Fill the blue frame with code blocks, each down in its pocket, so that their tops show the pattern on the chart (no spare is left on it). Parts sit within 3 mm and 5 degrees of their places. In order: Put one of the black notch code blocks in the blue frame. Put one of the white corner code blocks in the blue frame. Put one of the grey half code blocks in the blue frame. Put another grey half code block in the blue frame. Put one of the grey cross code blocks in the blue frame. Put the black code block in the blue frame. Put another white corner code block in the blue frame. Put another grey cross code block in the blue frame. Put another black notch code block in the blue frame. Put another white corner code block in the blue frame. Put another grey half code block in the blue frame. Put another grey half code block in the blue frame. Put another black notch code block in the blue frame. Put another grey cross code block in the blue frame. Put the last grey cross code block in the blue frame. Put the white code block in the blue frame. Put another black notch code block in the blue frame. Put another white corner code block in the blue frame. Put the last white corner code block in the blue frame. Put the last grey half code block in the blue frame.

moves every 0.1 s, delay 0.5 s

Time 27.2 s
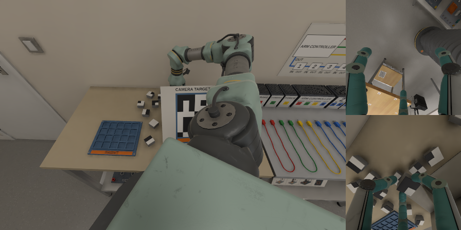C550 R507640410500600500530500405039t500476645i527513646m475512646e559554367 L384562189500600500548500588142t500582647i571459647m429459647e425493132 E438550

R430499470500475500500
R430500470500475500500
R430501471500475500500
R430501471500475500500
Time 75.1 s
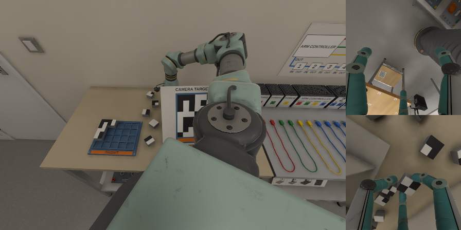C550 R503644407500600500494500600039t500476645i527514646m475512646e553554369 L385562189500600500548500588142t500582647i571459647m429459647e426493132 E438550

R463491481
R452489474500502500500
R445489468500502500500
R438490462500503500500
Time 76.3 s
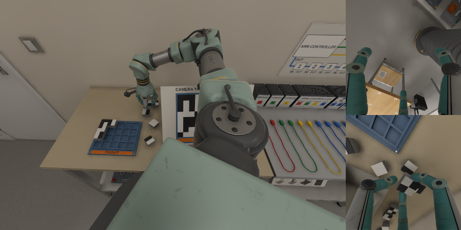C550 R467639387499600500499500600039t500476645i527514646m475512646e532553373 L385562189500600500548500588142t500582647i571459647m429459647e426493132 E438550

R460505470500502509500
R469505477500501507500
R476504483500501506500
R484503488500501505500
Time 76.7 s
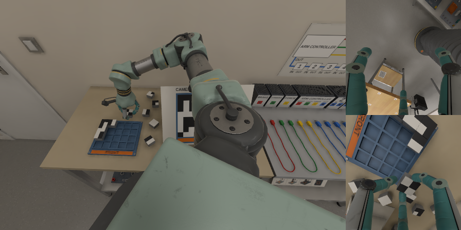C550 R444639371486599501502499600039t500476645i527514646m475512646e519556373 L385562189500600500548500588142t500582647i571459647m429459647e426493132 E438550

R490501492
R495500495500500502500
R498499497
hold
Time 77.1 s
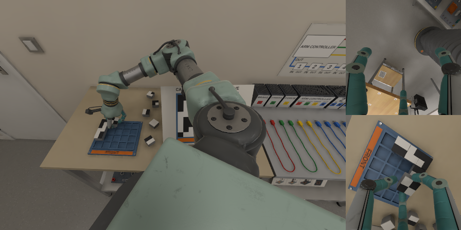C550 R429642361475597502504499600039t500476645i527514646m475512646e509560371 L385562189500600500548500588142t500582647i571459647m429459647e426493132 E438550

hold
hold
hold
hold
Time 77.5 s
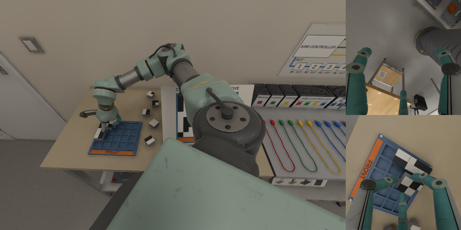C550 R424643357471596502505500600039t500476645i527514646m475512646e506562370 L385562189500600500548500588142t500582647i571459647m429459647e426493132 E438550

R501499500
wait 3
R502505500
R502511500
R502516500
R500516501
R500514502
R500511502
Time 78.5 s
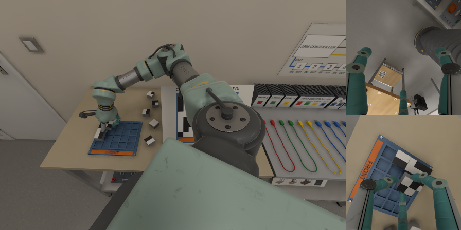C550 R423643357471596502505500600039t500476645i527514646m475512646e506563370 L385562189500600500548500588142t500582647i571459647m429459647e426493132 E438550

R500507501
R500505500
R500503499
R501503499
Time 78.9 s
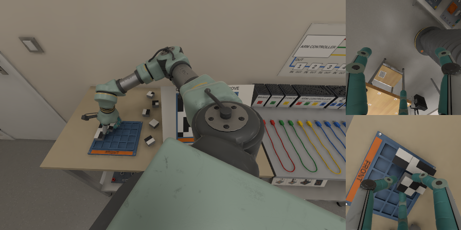C550 R423648357471596502505500600039t500476645i527514646m475512646e505565370 L385562189500600500548500588142t500582647i571459647m429459647e426493132 E438550

hold
R502501500
R502500499t500498500i496500499m504500499
Rt500494501i499501500m500502500
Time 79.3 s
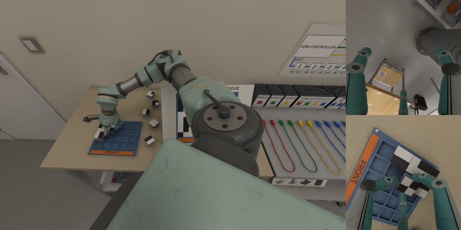C550 R423652358471596502505500600039t500476645i527513646m475512646e504567369 L385562189500600500548500588142t500582647i571459647m429459647e426493132 E438550

Rt500486501i505505500m493506500
Ri506506500m492507500
Rm493506500
Rm497502500
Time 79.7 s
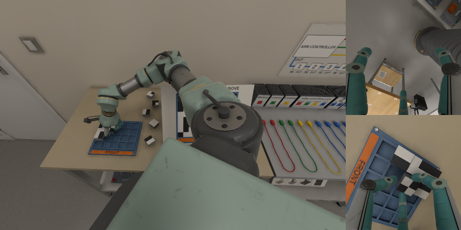C550 R423653358471596502505500600039t500476645i527513646m475512646e504568369 L385562189500600500548500588142t500582647i571459647m429459647e426493132 E438550

hold
hold
Ri500499500
hold
